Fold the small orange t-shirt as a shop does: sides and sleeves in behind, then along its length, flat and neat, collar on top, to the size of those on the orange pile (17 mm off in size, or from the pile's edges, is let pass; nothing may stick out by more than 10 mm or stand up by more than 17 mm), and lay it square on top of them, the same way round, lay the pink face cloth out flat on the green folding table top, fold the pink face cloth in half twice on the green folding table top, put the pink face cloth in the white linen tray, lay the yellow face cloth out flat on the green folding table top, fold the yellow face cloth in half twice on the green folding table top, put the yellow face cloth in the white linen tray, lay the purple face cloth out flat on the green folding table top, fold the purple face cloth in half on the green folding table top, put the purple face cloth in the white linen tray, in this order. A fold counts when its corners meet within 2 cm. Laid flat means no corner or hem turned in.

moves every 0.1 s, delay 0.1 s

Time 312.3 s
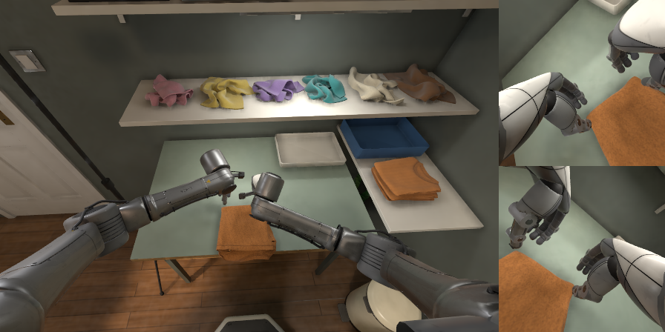C550 R507687366500600497488503599033t515526634i525575635m507575635r489575631e578632287 L475687365499592462499462408032t515474634i525425635m507425636r488424631e414617299

R506482465511500501500 L497482464514501499500
R506492464512500501500e517509467 L498491463514501499500
R506498462512500501500e517509463 L498497461513500500500
R506501460513500501500e515509458 L498500458513500500500
R506502459513500502500e514508456 L498501457514500500500
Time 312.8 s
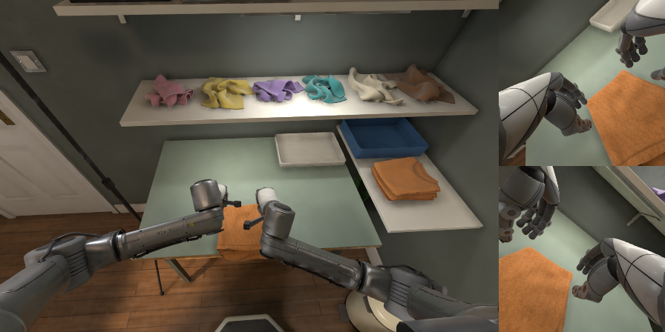C550 R511680349498598519489481597033t515526634i525575635m507575635r489575631e589638270 L473680347499599488498488401032t515474634i525425635m507425636r488424631e398623283

R505501457513500502500e513506455 L499501456514500499500
R505503457513500501500e512503456 L500502457514500499500
R506506459512499501500 L501505458514500500500
R506511463510499502500 L502510463512500500500
R505514469508500502500 L503514468510500500500e498509468
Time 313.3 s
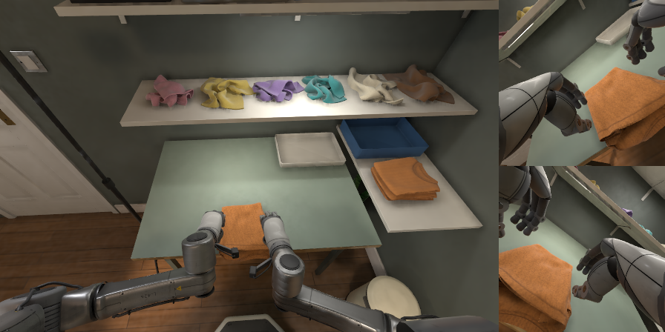C550 R514682328495591542489458590033t515526634i525575635m507575635r489575631e597640246 L473682326500599515499515401032t515474634i525425635m507425636r488424631e392631260

R504514476506500501500 L503514474508501500500e499506477
R503511482505500500500 L502511481506501500500e500504482
R501506490 L501506490e501502490
R500502497 L501502496501500500500e500501497
hold
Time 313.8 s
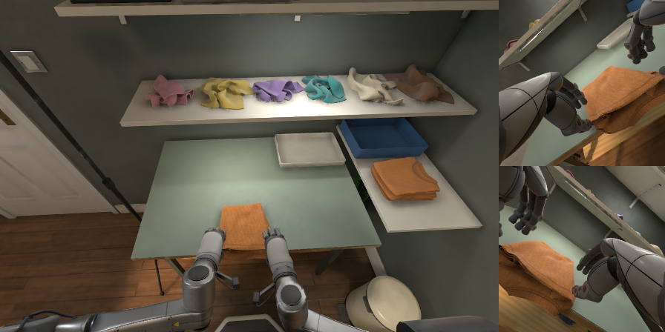C550 R515687319494587550490450586033t515526634i525575635m507575635r489575631e599640236 L474687317500597526498526403032t515474634i525425635m507425636r488424631e391634249

L500500499
R500499498t500499500i500501500m500501500r500502500 Lt500501500i500498500m500499500r500499500
R500502496503500501500 L502502499502500500500
R499506494505500501500i500501500 L505505499504500500500m500499500r500499500
R498510492507500501500 L507508498506500499500t500501500
